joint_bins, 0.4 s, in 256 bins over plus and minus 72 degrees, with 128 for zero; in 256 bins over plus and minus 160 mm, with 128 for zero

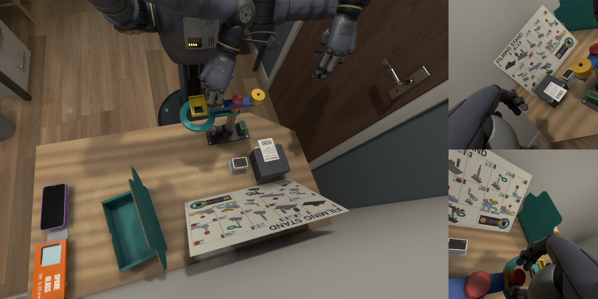R joints 141 8 -106 111 107 -93 126, 405 -7 267, 0 -2 -100, 82 -58 1, 32, tips 15 23 124, 24 70 126, 6 70 125, -10 42 58, -22 41 53. L joints 120 79 -71 123 105 -94 29, 379 300 333, 0 0 -100, -94 34 0, 56, tips 15 -11 124, 24 -82 126, 6 -82 125, -10 -40 66, -21 -39 60. Torso joints 577. Base. Camera 750 -140 784, -33 20 -92, 24 96 12

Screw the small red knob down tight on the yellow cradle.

114 157 141 147 103 157 60 87 128 128 128 128 128 128 128 128 128 128 127 132 128 127 130 128 128 128 128 128 128 128 150 128 128 128 128 128 128 128 128 128 128 128 128 128 128 128 128 128 128 128
